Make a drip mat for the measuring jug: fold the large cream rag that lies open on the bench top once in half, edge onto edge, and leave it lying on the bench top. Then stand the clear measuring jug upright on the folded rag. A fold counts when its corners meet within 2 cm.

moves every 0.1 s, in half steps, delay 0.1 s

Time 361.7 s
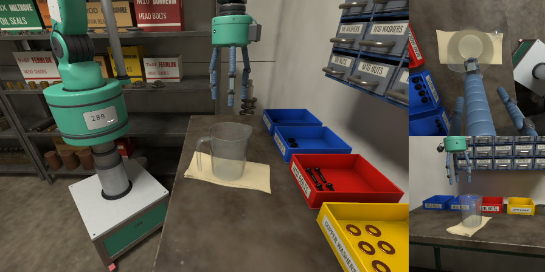C529 R517544386500600493412497453089e420409449

R502490500
hold
R498500500
hold
hold
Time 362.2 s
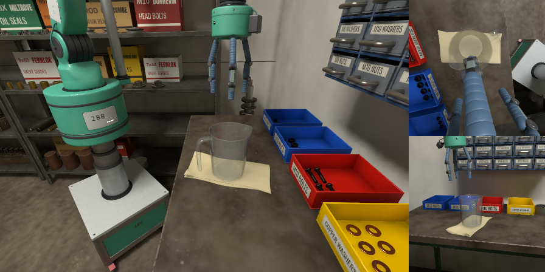C529 R517541386500600493412497453090e419408449

hold
hold
hold
hold
hold
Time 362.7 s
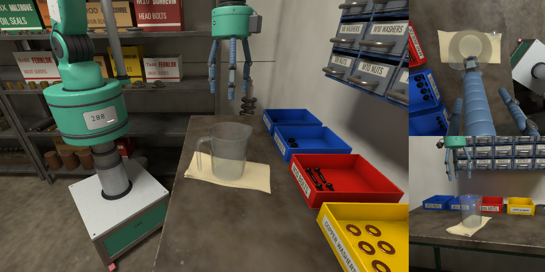C529 R517541386500600493412497453090e419408449

hold
hold
hold
hold
hold
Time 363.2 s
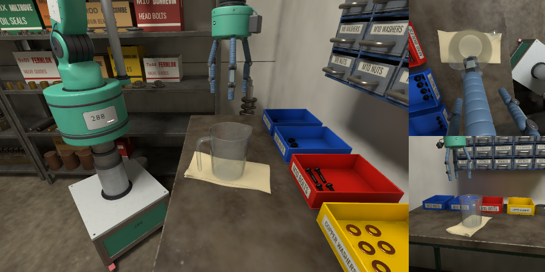C529 R517541386500600493412497453090e419408449

done
